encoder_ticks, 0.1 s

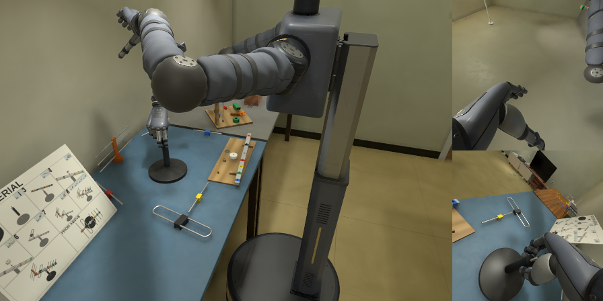R joints 63 9 -81 64 97 -62 -63, 511 76 141, -1 0 -100, -30 96 0, 16, tips 15 30 124, 24 61 125, 5 62 125, -11 43 55, -22 42 51. L joints 116 70 -101 127 56 -26 11, 548 165 545, 79 -11 -61, -26 84 -48, 96, tips 15 12 123, 21 -106 124, 4 -106 125, -13 -107 122, -28 -104 102. Torso joints 831. Camera -51 993 792, 27 -79 -55, -95 -32 0
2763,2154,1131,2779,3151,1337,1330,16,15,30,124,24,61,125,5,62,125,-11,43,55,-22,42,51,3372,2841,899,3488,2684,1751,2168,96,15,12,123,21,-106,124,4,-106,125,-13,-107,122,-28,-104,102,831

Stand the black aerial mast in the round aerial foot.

2753,2220,1104,2923,2986,1477,1693,2,17,49,118,22,50,122,5,54,122,-10,43,56,-22,42,51,3375,2842,897,3486,2692,1752,2162,96,15,12,123,21,-106,124,4,-106,125,-13,-107,122,-28,-104,102,830
